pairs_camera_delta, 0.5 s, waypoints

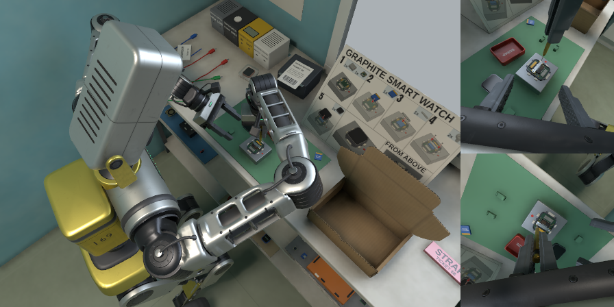R 92 -60 1057, 5 50 86, -100 -1 6, 8. L 9 -83 1105, 76 54 35, -37 81 -44, 70. Base. Camera 1017, -5 -50 -86

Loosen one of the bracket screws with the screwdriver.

R: position x=-3 y=-1 z=+1 rotation rx=+3.1 ry=+31.0 rz=+53.4 grip=-8 | L: position x=+0 y=+0 z=+0 | base forward=+0 left=+0 turn_left=+0.0
